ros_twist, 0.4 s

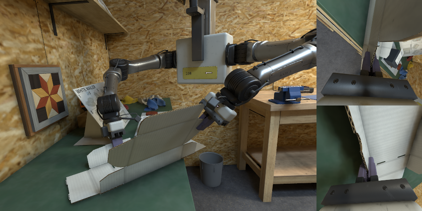R 663 -120 43, 11 24 -96, 40 88 26, 2. L 569 177 147, 18 -64 -74, -33 -75 57, 2. Base. Camera 1082 357 343, -81 -54 -22, -54 84 -6

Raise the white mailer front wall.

right_twist: {linear: {x: 0.000, y: 0.000, z: 0.000}, angular: {x: 0.00, y: 0.00, z: 0.00}}
right_gripper: {position: 0.000}
left_twist: {linear: {x: 0.000, y: 0.000, z: 0.000}, angular: {x: -0.02, y: -0.01, z: -0.01}}
left_gripper: {position: 0.036}
cmd_vel: {linear: {x: 0.000, y: 0.000}, angular: {z: 0.000}}
